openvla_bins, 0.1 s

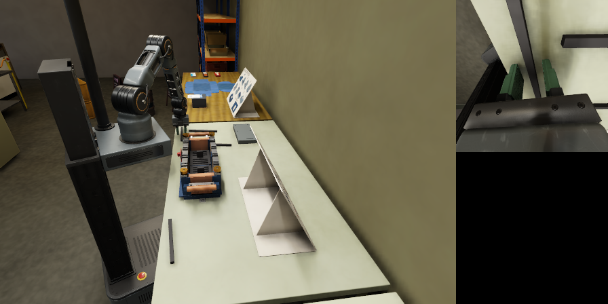R -285 -124 1500, -2 86 51, 99 -6 14, 34. Base. Camera 682, 2 -86 -51

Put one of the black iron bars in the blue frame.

128 129 129 128 128 128 92 128 128 128
